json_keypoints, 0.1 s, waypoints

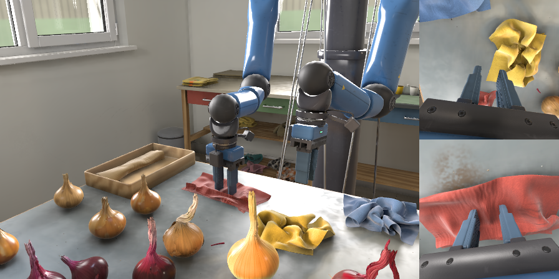R 516 -91 14, 0 0 -100, 8 100 0, 35. L 518 135 103, 14 0 -99, 99 0 14, 28. Base. Camera 1262 435 452, -75 -58 -31, -60 80 -3
{"right": {"points": [516.1, -91.5, 133.5, 514.0, -119.0, 13.5, 518.2, -63.9, 13.5]}, "left": {"points": [500.8, 135.0, 221.6, 541.5, 135.1, 106.2, 494.0, 134.9, 99.4]}, "base": [0.0, 0.0, 0.000]}

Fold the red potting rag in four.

{"right": {"points": [516.1, -91.8, 131.5, 513.8, -116.6, 11.4, 517.5, -66.5, 11.6]}, "left": {"points": [501.2, 135.2, 221.6, 541.9, 135.3, 106.2, 494.4, 135.1, 99.4]}, "base": [0.0, -0.3, 0.000]}
